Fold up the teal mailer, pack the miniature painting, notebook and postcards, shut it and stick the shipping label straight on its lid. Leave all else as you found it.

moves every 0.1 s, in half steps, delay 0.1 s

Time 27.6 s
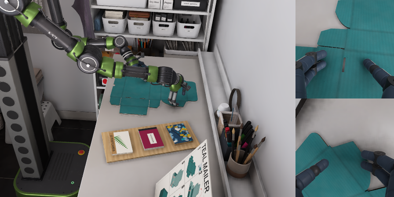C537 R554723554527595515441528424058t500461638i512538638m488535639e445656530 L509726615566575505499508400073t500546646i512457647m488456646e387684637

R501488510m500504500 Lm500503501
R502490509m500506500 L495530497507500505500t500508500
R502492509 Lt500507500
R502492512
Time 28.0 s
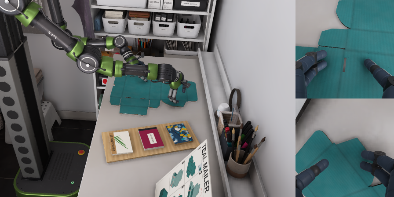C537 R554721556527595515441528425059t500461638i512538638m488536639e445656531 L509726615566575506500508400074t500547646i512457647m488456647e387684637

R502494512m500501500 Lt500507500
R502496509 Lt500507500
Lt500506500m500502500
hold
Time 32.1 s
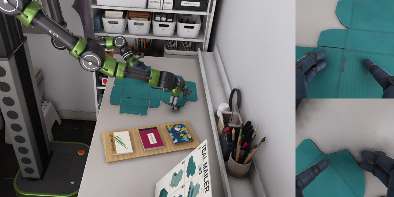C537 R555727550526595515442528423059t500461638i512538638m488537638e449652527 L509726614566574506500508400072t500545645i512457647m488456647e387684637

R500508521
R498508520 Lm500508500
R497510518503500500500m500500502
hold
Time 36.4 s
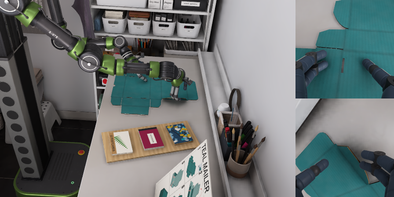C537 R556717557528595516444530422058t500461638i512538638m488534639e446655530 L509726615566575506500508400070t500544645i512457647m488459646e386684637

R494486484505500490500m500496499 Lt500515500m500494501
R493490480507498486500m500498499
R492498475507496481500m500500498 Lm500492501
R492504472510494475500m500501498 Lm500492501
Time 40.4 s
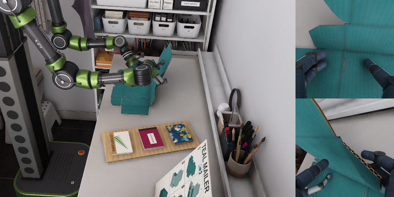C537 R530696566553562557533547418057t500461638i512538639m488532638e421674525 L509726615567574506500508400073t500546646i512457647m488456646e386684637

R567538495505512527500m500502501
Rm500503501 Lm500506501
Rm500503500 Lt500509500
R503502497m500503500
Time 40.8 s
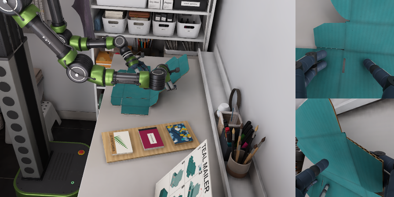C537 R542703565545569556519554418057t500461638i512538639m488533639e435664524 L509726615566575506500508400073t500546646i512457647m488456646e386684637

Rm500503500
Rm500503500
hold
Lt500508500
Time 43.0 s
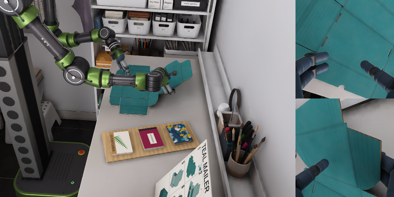C537 R541709564551571549517548414060t500461638i512538639m488538639e430668525 L480714601537592491539476411059t500539638i512462638m488462638e371683640

R492512499496504495500 L406510457452464527500
R494514500496504495500 L422536467460476515500
R497518500496502495500 L441562477469488500500
R506522500 L461566488478494493500
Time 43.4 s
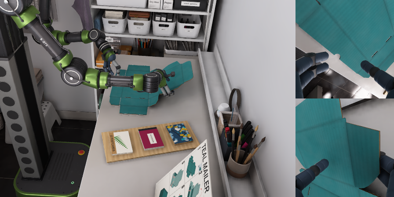C537 R540711563554570546516545412060t500461638i512538639m488538639e427670525 L464716593527592472560462430060t500539638i512462638m488462639e358681645

R513526500 L479546497
R520526499
R523528499
R521528497
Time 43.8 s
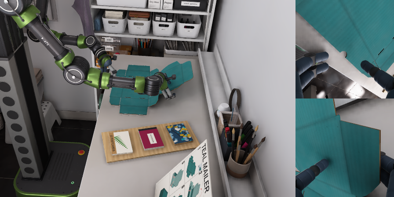C537 R543716563554570546517544412060t500461638i512538639m488538639e430668526 L460724592530589466560455434060t500539638i512462638m488462639e350678647

R517528499
R516528500
R516530500
R513524500
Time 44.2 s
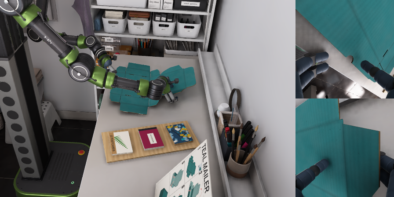C537 R547721563554570546517545412060t500461638i512538639m488538639e436664525 L460724592530589466560455434060t500539638i512462638m488462639e350678647

R506514500
hold
R497500500
hold
hold
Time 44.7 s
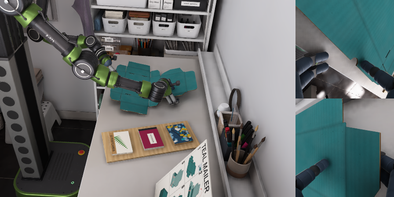C537 R548723563554570546517544412060t500461638i512538639m488538639e440660525 L460724592530589466560455434060t500539638i512462638m488462639e350678647

L514500501
L531500500
L544500499
R496494501 L547500499
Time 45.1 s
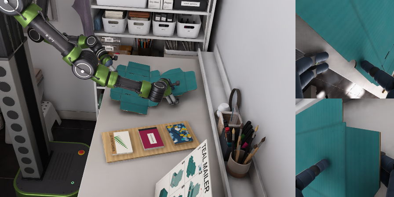C537 R548723563554570546517544412060t500461638i512538639m488538638e440660525 L463724592530589466560455434060t500539638i512462638m488462639e352679646

R480472501 L545500501
R462446501 L544498502
R454430492501500502500 L528498502
R459430480505498503500
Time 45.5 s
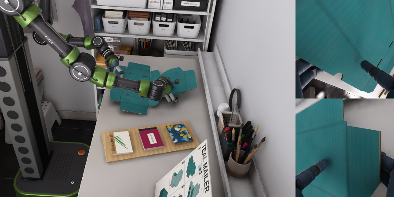C537 R546720563554570546517544412060t500461638i512538639m488538639e435665525 L471724592530589466560455434060t500539638i512462638m488462639e359681643

R488444449512496508500
R513456426519494516500 L500500500
R509456418514498522500
R480450433505504527500t500496506i500504506m500504506
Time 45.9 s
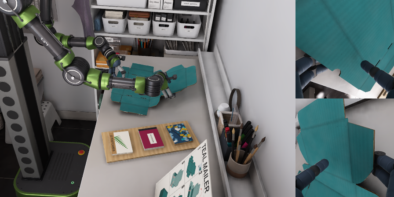C537 R542710557550570550516550415060t500461638i512538639m488538639e432667522 L473724592530589466560454434060t500539638i512462638m488462639e361682643

R437460469482510528500t500496507i500505508m500506508
R404478508462514527500t500495506i500504506
R386506542444514524500
R382528562436512520500i500500501
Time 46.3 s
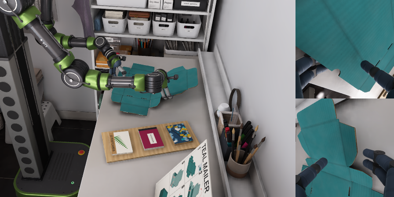C537 R535704549540580544504546411070t500456644i512544646m488544646e427670521 L473724592530589466560455434060t500539638i512462638m488462639e361682643

R384542567431510517500
R388550566431508517500
R405556555441506514500
R426562542455506512500
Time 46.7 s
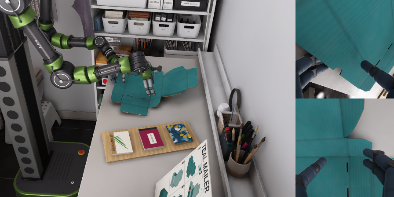C537 R514711559532595506495508400072t500455645i512544646m488544647e412678531 L473724592530589466560455434060t500539638i512462638m488462639e361682643

R453568525474504506500
R476568512
R491558502496500501500
R497542500
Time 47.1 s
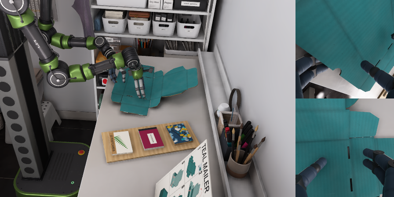C537 R505722564527595485492487401072t500455645i512544646m488544647e405680534 L473724592530589466560455434060t500539638i512462638m488462639e361682643

R499536498
R497540497t500499501
R498538494t500497502 Li500502499
Li500503499
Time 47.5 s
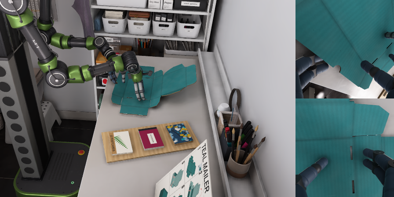C537 R505726565528595488493489401069t500458644i512544646m488544647e405680534 L473724592531589466560454434061t500539638i512460639m488462639e362682643

Rt500495503 Li500504499
Rt500494503
Rt500493503
Rt500492502 L506494500i500505498
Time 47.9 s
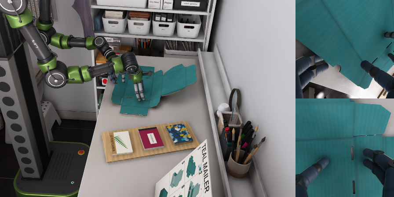C537 R505726565528595490493492401068t500459645i512544646m488544647e405680534 L472724592531589466560454434061t500539638i512460639m488462639e361682643

Rt500492502 L520482504508504506500
Rt500491502 L538468510516506513500i500505498
L554460511520500517500i500505498
Rt500491501 L565462505521490519500i500506498
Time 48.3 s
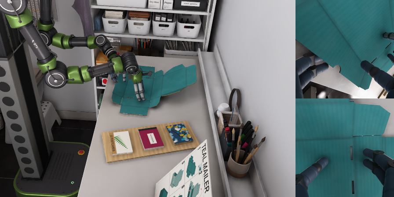C537 R505725565529595490493492401070t500457646i512544646m488544647e405680534 L474722593528591468560458432061t500539638i512460639m488462639e365683642

L571470500520486517500i500507498
Rt500492501 L574480497517486514500i500508498
R493536498 L571496497513490510500i500509499
L567510495508494506500
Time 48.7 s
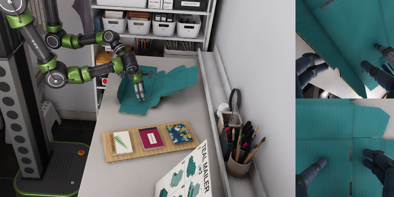C537 R505725564529595490492492401072t500455646i512544646m488544647e405680534 L485717593520596479568471432061t500539638i512460638m488462639e380684638

L561522498
L554528499
L538524499i500505500
hold
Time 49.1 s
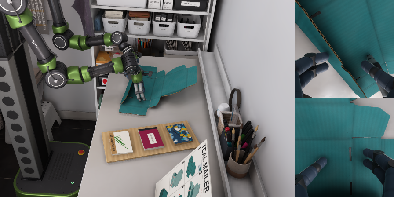C537 R505725565529595490492492401072t500455646i512544646m488544647e405680534 L494719592517597483571476433059t500539638i512463637m488462639e391684635

Li500505501
L510508502
hold
Li500506502
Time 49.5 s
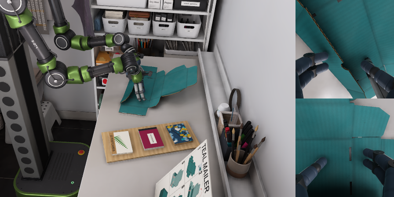C537 R505725564529595490491492401072t500455646i512544646m488544647e405680534 L496720592517597484571476434060t500539638i512462637m488462639e393683635

Rt500493500
hold
hold
hold
Rt500493501
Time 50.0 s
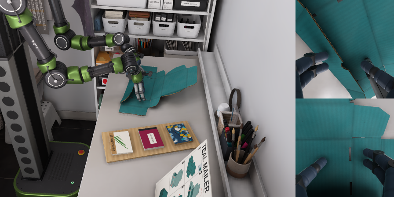C537 R505726564529595490491492401072t500455645i512544646m488544647e405680534 L496720592517597484571476434060t500539637i512462638m488462639e393683635

hold
hold
hold
hold
Lt500501499
Rt500494502
hold
hold
hold
Lt500501501
hold
hold
Li500506501
Rt500493500
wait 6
Lt500500501
Rt500494501
hold
hold
Lt500500499
hold
Lt500501499
hold
hold
hold
hold
Li500506500
hold
hold
hold
Lt500501501
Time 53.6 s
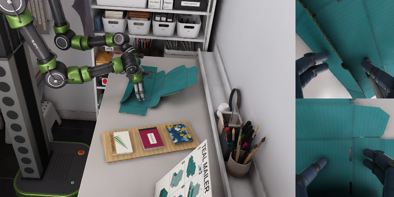C537 R505725564529595490491492401072t500455646i512544646m488544647e405680534 L496720592517597484571476434060t500539638i512462638m488462639e393683635

Rt500495502
hold
hold
Rt500494501
hold
Li500506501
hold
hold
Rt500494500
hold
hold
Lt500500499
Rt500494501
hold
Lt500501500
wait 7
Lt500502501
hold
hold
hold
hold
Rt500495502
hold
Lt500501500
Rt500494501
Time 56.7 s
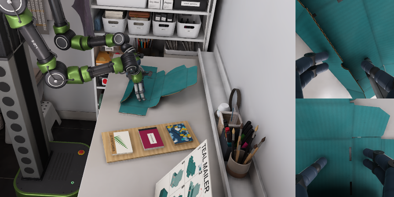C537 R505725565529595490491492401071t500455646i512544646m488544647e405680534 L496720592517597484571476434061t500540638i512462639m488462639e393683635

hold
hold
hold
hold
hold
Li500505500
Rt500494500 Lt500500499
hold
hold
hold
Lt500501501i500506501
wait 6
Rt500495501
Rt500495502
hold
Li500506501
hold
Rt500494501
hold
hold
hold
hold
L486494514499510498500
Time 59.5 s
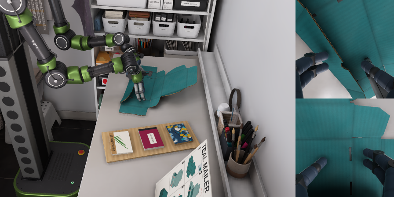C537 R505725565529595490491492401071t500455646i512544646m488544647e405680534 L496719592517597484571476434060t500539638i512462639m488462639e393683635

L462480527497516497500
Rt500494500 L437476543492520494500
Rt500493500 L427476557489520491500i500501500
L448464578491520492500
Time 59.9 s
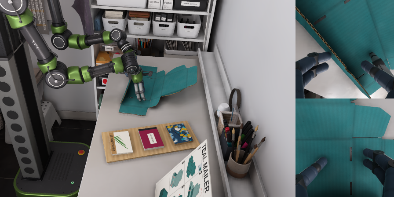C537 R505726565529595490492492401071t500456645i512544646m488544647e405680534 L489716597518596480565473429058t500540638i512467639m488462639e387684637

L484448598495518497500i500496500
L521450611501512510500i500495499
R493530495t500500497i500496495m500496495 L545468617505506525500
R489500491t500504493i500495493m500495493 L563492617510496539500
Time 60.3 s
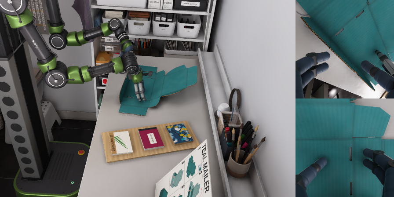C537 R505726565529595490492492401071t500455645i512544646m488544646e405680534 L486708613517596476558471424060t500540638i512463639m488462639e383684638

R487464482491498505500t500506493i500496493m500496493 L576508617512490548500i500499500
R510436468504500499500t500509499i500497500m500497500 L576520611514486554500
R537422458522502495500t500513498i500492499m500492499 L567526600513486552500
R568436444538502492500t500500499i500500499m500500499 L544540570510490536500
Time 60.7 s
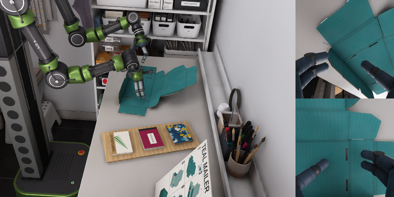C537 R506720561528596490492492401058t500462639i512538641m488538641e404680533 L499710633490598482567493427061t500540638i512462639m488462639e407681642

R592448435549504487500 L524552540
R605456429556504486500 L509566516504498505500
R609460428559506486500 L501570504
R609462431559506486500 L497566500
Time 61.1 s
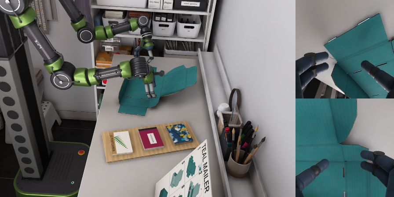C537 R522711551534593517490522403059t500461637i512538639m488538639e414677528 L504720641479596484570504429061t500540638i512462639m488462639e419676645

R606472436557504483500 L496556498
R596498452546498480500 L499544498
R581528475532492476500 L499534498
R563542506518488474500 L497524500
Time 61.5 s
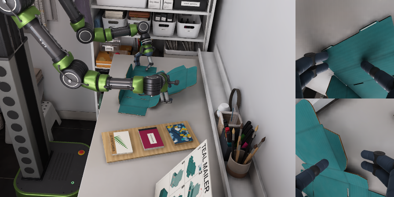C537 R540707542542579545494552415060t500461637i512538639m488538639e429669519 L504728640479597484570503429060t500538637i512461638m488462639e418676645

R549542532509488477500 Lt500501501
R534528558503490485500
R522514568498492491500 Lt500502501
R510504555496494495500 L495522504i500503502
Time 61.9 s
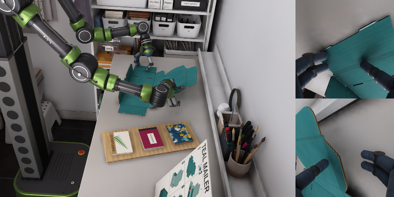C537 R548713548548570552506557418060t500461637i512538639m488538639e441659517 L504728640480597484570503429059t500537637i512460637m488462639e418676645

Lt500503502
Lt500503502
Lt500503502i500503503
Lt500503502i500504503
